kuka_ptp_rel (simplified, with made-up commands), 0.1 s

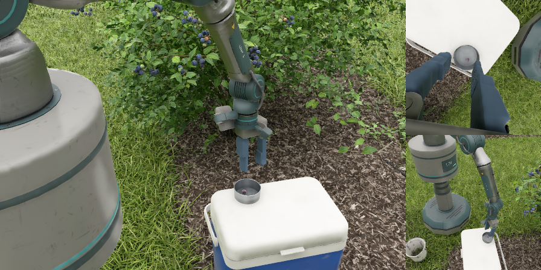R joints 10 91 62 -9 33 -64, 604 -128 463, -11 -7 -99, -88 48 6, 45. Torso joints 151. Camera -252 -573 1188, 69 48 -54, 55 -83 -3

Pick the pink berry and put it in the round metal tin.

PTP_REL {A1 0.01, A2 -0.49, A3 0.49, A4 0.00, A5 0.00, A6 0.00}
